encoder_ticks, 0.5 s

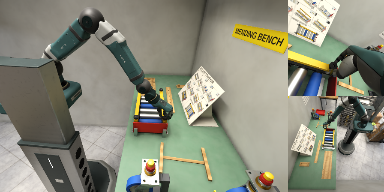R joints 92 43 105 -8 14, 62 -604 122, 15 -6 -99, -23 -97 2, 12, tips 15 29 124, 15 68 125, 6 45 63. Torso joints 750. Base. Camera -595 -532 654, 85 7 -52, 9 -100 2
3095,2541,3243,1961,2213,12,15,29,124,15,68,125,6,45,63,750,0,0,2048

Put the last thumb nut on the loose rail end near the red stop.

3078,2548,3221,1985,2101,22,15,21,124,15,74,125,7,44,66,750,0,0,2048
